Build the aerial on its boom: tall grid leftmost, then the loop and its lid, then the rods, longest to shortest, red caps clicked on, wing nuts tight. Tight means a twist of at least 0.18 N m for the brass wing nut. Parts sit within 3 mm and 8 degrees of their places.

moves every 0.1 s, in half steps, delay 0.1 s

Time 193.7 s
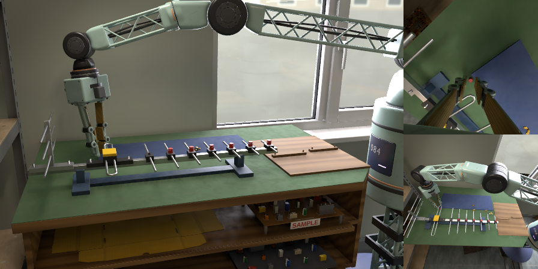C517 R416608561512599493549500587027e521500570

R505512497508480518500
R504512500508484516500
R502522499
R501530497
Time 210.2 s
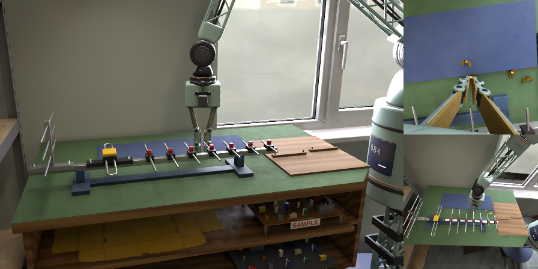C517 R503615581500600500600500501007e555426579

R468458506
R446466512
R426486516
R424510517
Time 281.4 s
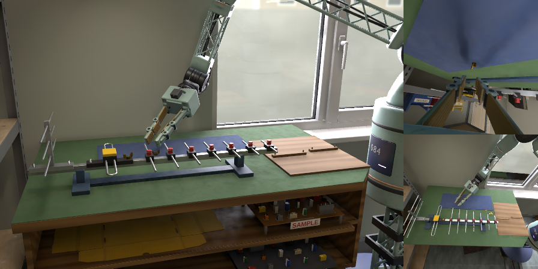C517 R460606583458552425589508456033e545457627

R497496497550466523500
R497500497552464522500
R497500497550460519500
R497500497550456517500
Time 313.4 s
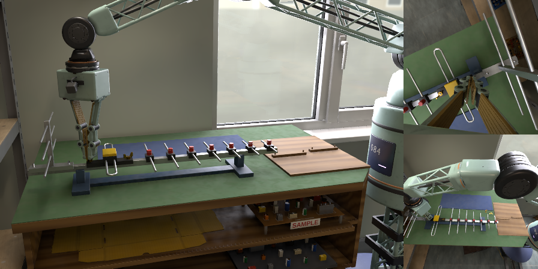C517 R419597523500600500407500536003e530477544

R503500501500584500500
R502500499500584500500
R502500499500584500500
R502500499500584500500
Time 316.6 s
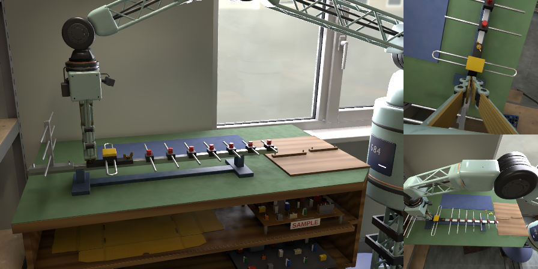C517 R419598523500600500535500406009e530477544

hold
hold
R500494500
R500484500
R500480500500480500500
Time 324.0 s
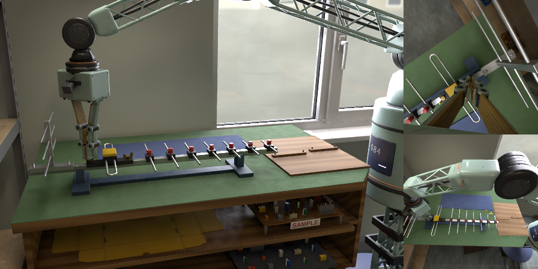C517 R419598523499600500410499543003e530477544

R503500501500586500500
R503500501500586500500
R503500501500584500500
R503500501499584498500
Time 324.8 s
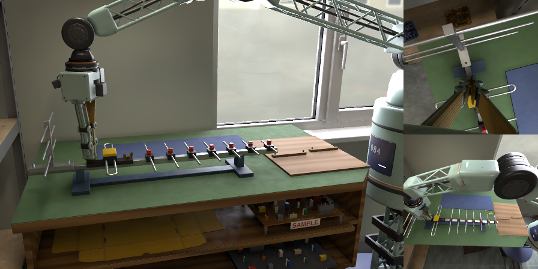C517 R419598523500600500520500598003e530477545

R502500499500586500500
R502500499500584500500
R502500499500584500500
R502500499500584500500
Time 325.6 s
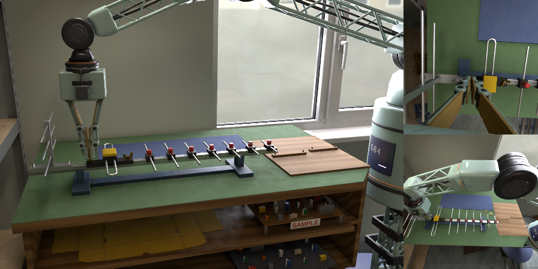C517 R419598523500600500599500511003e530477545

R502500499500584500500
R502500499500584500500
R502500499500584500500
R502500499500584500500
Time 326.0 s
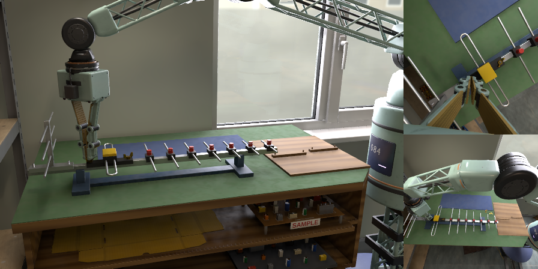C517 R419598523500600500591500457003e530477544

R502500499498586501500
R500500500498580501500
R500500500500550500500
R500500500500518500500
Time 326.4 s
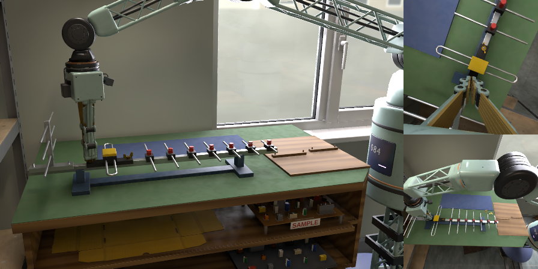C517 R419598523500600500548500412003e530477545

hold
hold
R500500500500500500516
hold
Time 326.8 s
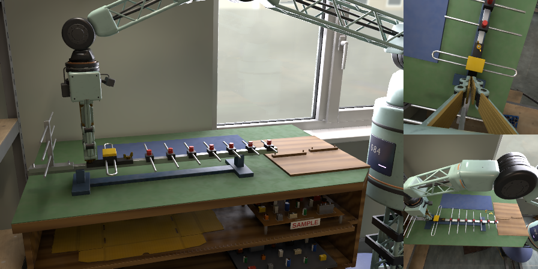C517 R419598523500600500535500406003e530477545

hold
hold
hold
hold
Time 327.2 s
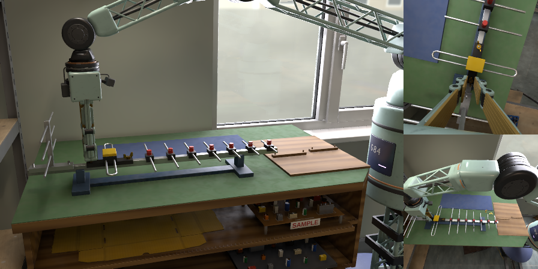C517 R419598523500600500535500406022e530477545

R500494500
R500484500
R500478500500482500500
R500484500500448500500
R500494500500424500500
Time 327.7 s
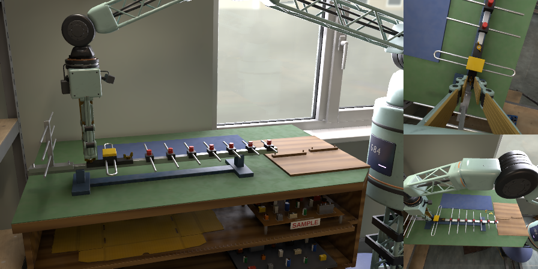C517 R419595523500600500539500408022e530476545

R500498500500418500500
R500500500500418500500
R500500500500418500500
R500502500500418500500
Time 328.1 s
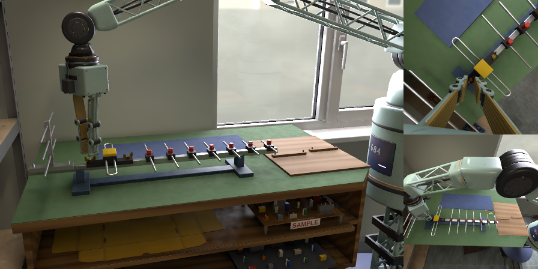C517 R419594523500600500583500445022e531475545

R500500500500418500500
R500500500500418500500
R500500500500416500500
R500500500500416500500
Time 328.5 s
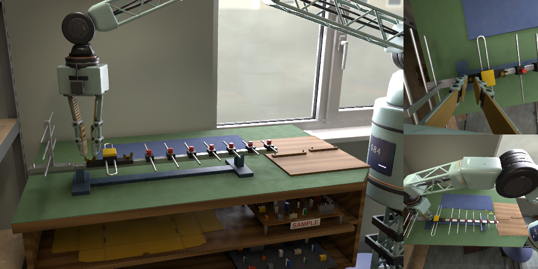C517 R419594523500600500600500502022e531475545

R500500500500418500500
R500500500500418500500
R500500500500418500500
R500502500500418500500
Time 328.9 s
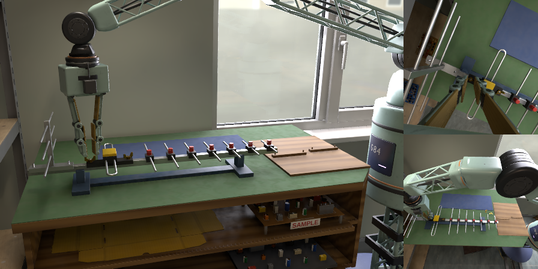C517 R419594523500600500580500560022e531475545

R500500500500418500500
R500500500500418500500
R500500500502418499500
R500502500502418499500
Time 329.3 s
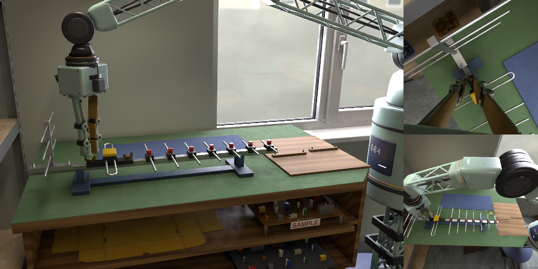C517 R419594523500600499539501592022e530475545

R500506500500438500500
R500510500500470500500
R500514500
R499516498
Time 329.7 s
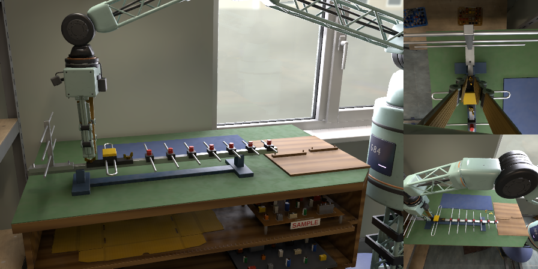C517 R419595523500600500489500599022e530476545

R500512500
hold
hold
hold
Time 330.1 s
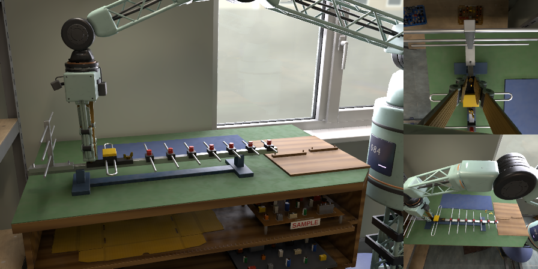C517 R419598523500600500489500599022e530478544

hold
R500500500500500500478
hold
hold
hold
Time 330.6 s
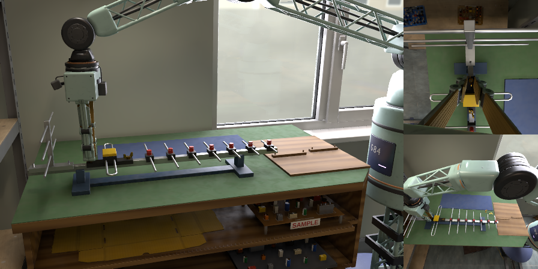C517 R419598523500600500489500599016e530478544

hold
hold
R500500500500508500500
R500500500500536500500
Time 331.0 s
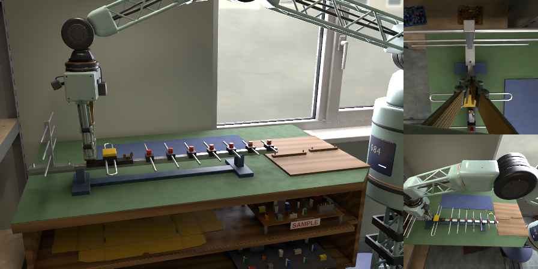C517 R419598523500600500489500599003e530478544

R500500500500564500500
R500500500500578500500
R500500500500580500500
R500500500500580500500
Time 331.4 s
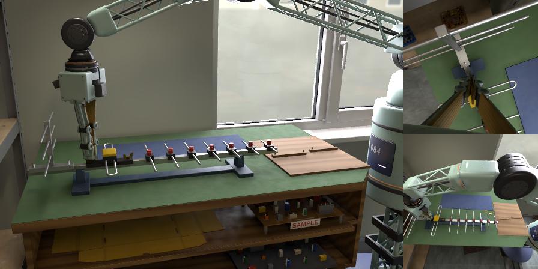C517 R419598523500600500528500596003e530478544

R500500500500580500500
R500500500500580500500
R500500500500580500500
R500500500501580502500
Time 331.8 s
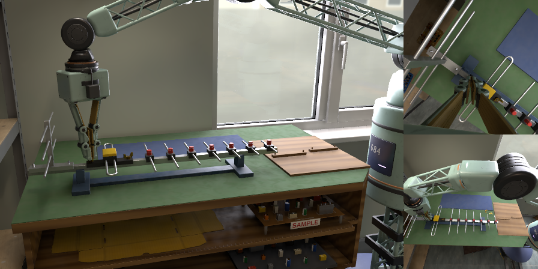C517 R419598523500600500577500564003e530478545

R500500500501580502500
R501500502500580500500
R501500502500580500500
R501500502500580500500
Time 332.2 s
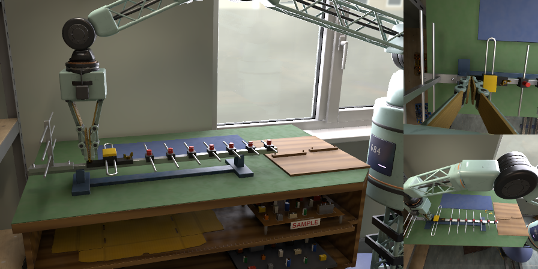C517 R419598523500600500599500511003e530477545

R502500499500574500500
R502500499499548498500
hold
R501500502500506500500
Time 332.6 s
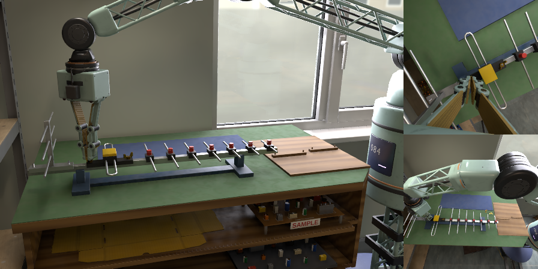C517 R419598523500600500594500465003e530477545

hold
R503500501500504500512
hold
hold
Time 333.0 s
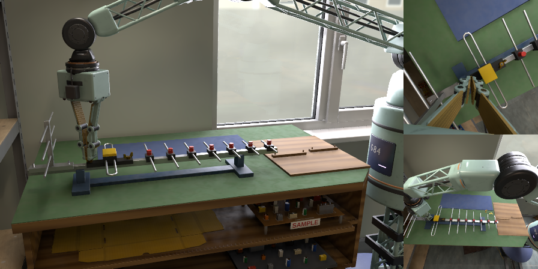C517 R419598523500600500593500464003e530477545

hold
R500496500
R500484500
R503470501
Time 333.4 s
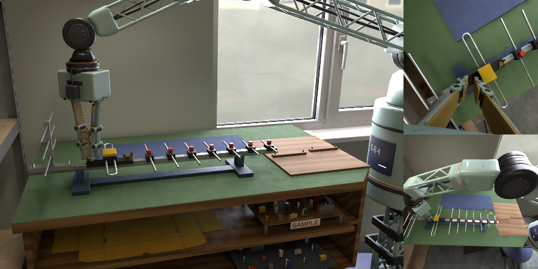C517 R420598523500600500593500462018e530477545

R518452510500498500500
R537444518500494500500
R565458532500490500500
R583484541499486498500
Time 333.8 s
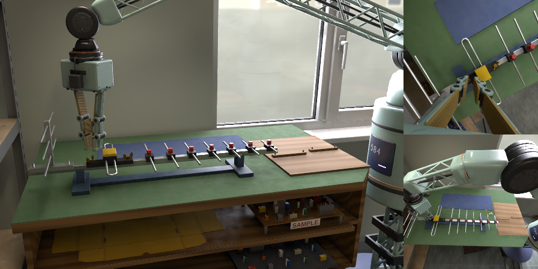C517 R422591524499600500593500463018e534466546

R600502549501482497500
R611504555501480497500
R621506557501480497500
R620506559500480496500
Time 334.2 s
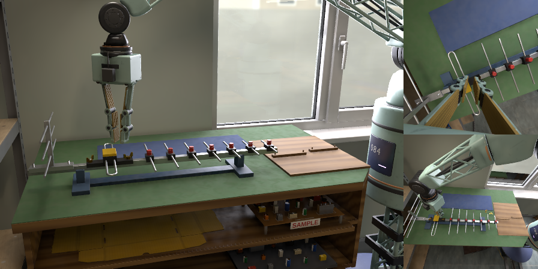C517 R443588535498600500597502476018e545443552

R620506559502480495500
R619508557502480495500
R619510557502480495500
R620508559501480493500
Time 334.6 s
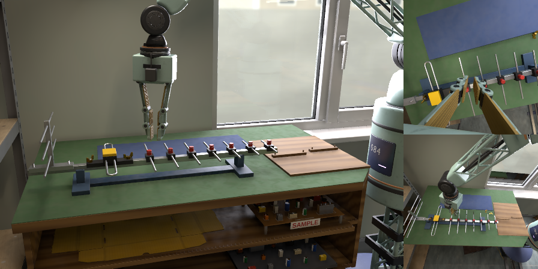C517 R466589546497600499599503488018e557425558

R620508559501480493500
R620510559502480495500
R617510558502480495500
R617508558502480495500
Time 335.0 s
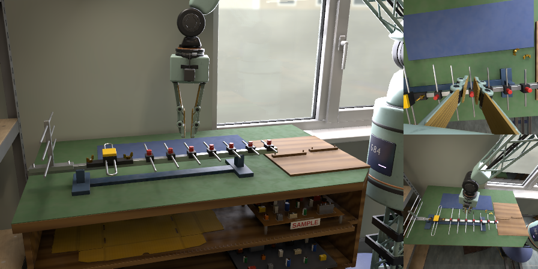C517 R494591559497600499600503505018e567413565

R618508560503480492500
R619510557503480492500
R612510556502480495500
R606510553502480495500
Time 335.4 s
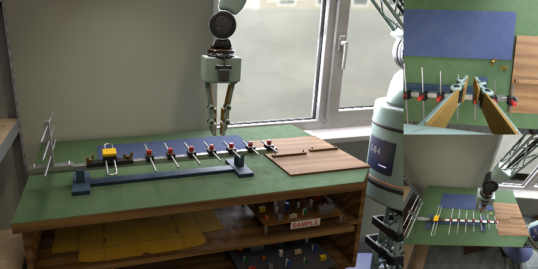C517 R516593570498600499598502517018e576404573

R589508545502482495500
R571510535502488495500
R556518527502492495500
R545530521502494495500
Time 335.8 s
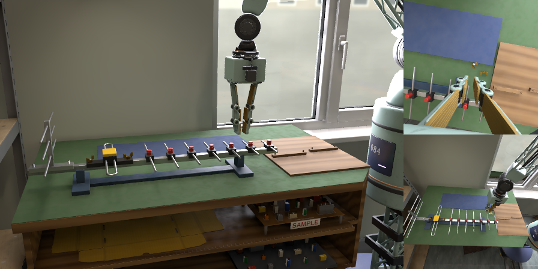C517 R539595581498600499595502531018e582400579

R537542518501494497500
R534548517501494497500
R528542513501496497500
R516528510
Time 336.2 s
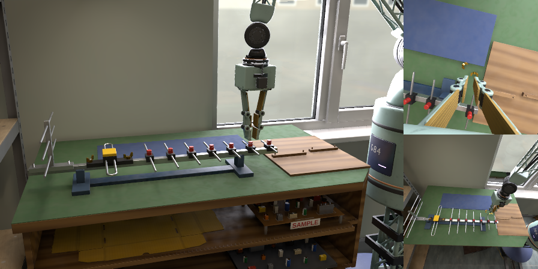C517 R547601585499600499594501535018e577404583

R510514507502498499500
R503508501
hold
hold
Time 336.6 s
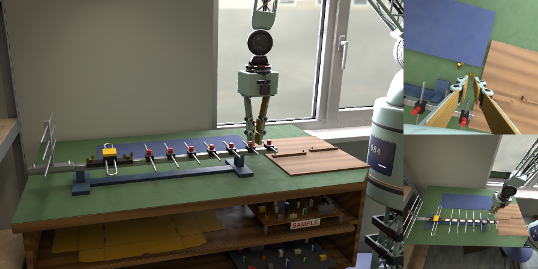C517 R550607586500600500593500537018e574407584

hold
R498500501500500500527
hold
hold
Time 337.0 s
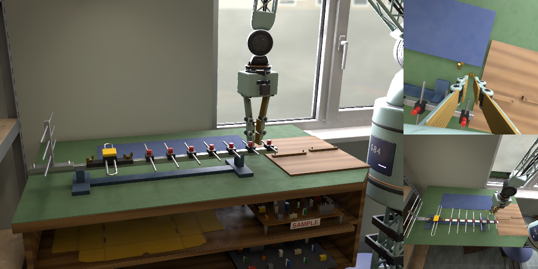C517 R550607586500600500593500537018e573407584

hold
hold
hold
hold
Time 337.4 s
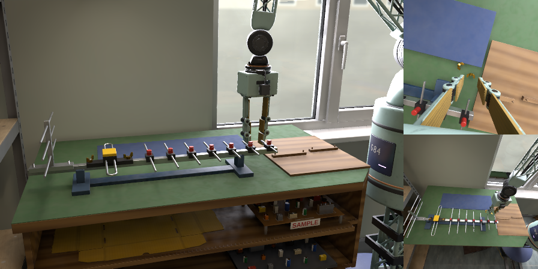C517 R550607587500600500593500537045e573407584

R500506500
R500512500
R500526500
R500536500
R500540500
